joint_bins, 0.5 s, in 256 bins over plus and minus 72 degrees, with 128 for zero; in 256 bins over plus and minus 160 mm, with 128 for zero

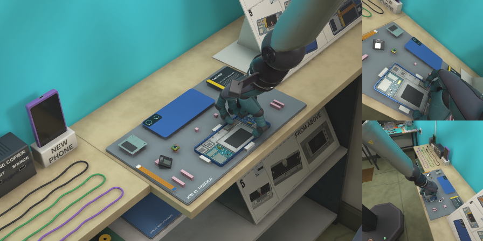R joints 28 64 14 93 -21 -1 -7, 579 -112 21, -15 -1 -99, 99 7 -15, 37, tips 15 10 115, 16 79 114, 7 43 74, -9 41 65, -21 39 59. Torso joints 832. Camera -85 541 834, 61 -46 -64, -64 -76 -6

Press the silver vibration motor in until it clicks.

129 122 130 131 128 131 128 113 128 128 128 128 132 129 128 128 128 128 128 128 128 128 128 128
